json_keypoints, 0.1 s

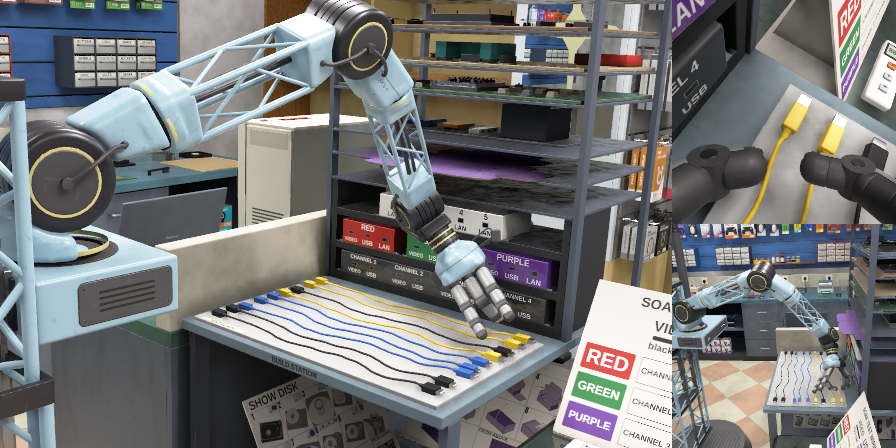R 885 -197 48, 22 -63 -74, -86 -49 17, 22, tips 0 -24 158, 30 122 159, 0 21 160, -30 122 159. Base. Camera -443 -998 579, 71 67 -23, 69 -72 3
{"arm": {"points": [859.0, -120.5, 136.7, 902.9, -186.4, 44.1, 867.4, -206.7, 51.0], "thumb": [0.0, -23.7, 158.1], "index": [30.3, 122.3, 159.1], "middle": [0.0, 21.1, 160.0], "ring": [-30.3, 122.3, 159.2]}, "base": [0.0, 0.0, 0.000]}

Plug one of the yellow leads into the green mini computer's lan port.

{"arm": {"points": [859.6, -120.0, 137.7, 903.2, -186.1, 45.1, 867.4, -206.4, 52.1], "thumb": [0.0, -23.6, 158.1], "index": [30.3, 125.6, 155.9], "middle": [0.0, 21.4, 160.2], "ring": [-30.3, 125.6, 155.9]}, "base": [0.2, 0.0, 0.000]}
